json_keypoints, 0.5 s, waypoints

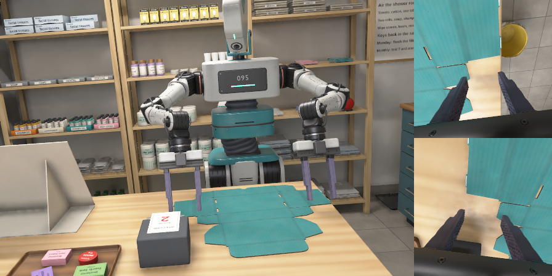R 698 -248 43, 34 1 -94, -3 100 0, 71. L 684 161 44, 34 1 -94, -4 100 0, 59. Base. Camera 1736 -170 497, -97 0 -23, 2 100 -7
{"right": {"points": [657.4, -248.9, 156.0, 699.2, -293.4, 43.0, 696.1, -202.2, 42.8]}, "left": {"points": [642.6, 159.2, 156.6, 682.0, 200.2, 43.8, 685.1, 121.1, 43.9]}, "base": [0.0, 0.0, 0.000]}

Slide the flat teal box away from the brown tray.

{"right": {"points": [656.4, -248.9, 125.5, 697.5, -258.0, 12.6, 696.8, -237.9, 12.5]}, "left": {"points": [642.0, 159.7, 126.2, 682.2, 171.2, 13.2, 683.0, 151.2, 13.2]}}
